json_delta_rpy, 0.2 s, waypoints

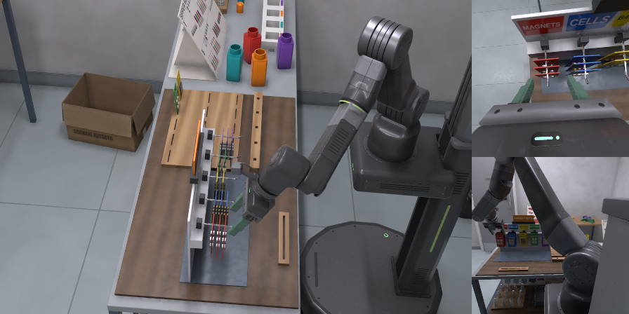R 521 461 220, 50 1 -86, 2 -100 0, 68. Base. Camera 491 1485 1375, 3 -73 -68, -100 -7 4

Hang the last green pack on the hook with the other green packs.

{"arm": {"position": {"x": -8.0, "y": -35.6, "z": 25.4}, "rotation": {"roll": 0.2, "pitch": 1.1, "yaw": 0.0}}}
